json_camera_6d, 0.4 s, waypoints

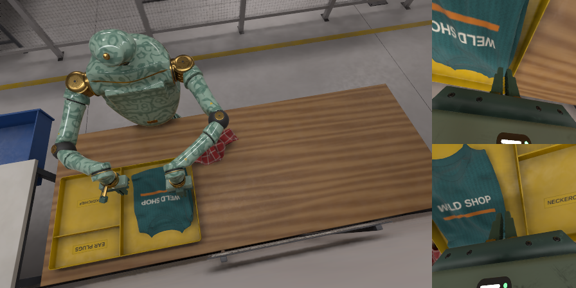R -434 228 1006, 7 57 82, -98 18 -4, 6. L -155 239 1012, 6 64 77, 98 -17 6, 6. Base. Camera 1137, -3 -42 -91
{"right": {"position": [-0.434, 0.228, 1.006], "rotation": [0.169, 0.801, -0.574, -0.983, 0.179, -0.039], "gripper": 0.006}, "left": {"position": [-0.155, 0.239, 1.012], "rotation": [-0.168, -0.751, 0.639, 0.984, -0.167, 0.063], "gripper": 0.006}, "base": [0.000, 0.000, 0.000]}

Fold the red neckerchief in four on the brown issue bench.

{"right": {"position": [-0.434, 0.228, 1.006], "rotation": [0.169, 0.801, -0.574, -0.983, 0.179, -0.040], "gripper": 0.008}, "left": {"position": [-0.155, 0.239, 1.012], "rotation": [-0.168, -0.751, 0.639, 0.984, -0.166, 0.064], "gripper": 0.008}, "base": [-0.009, 0.046, 0.000]}
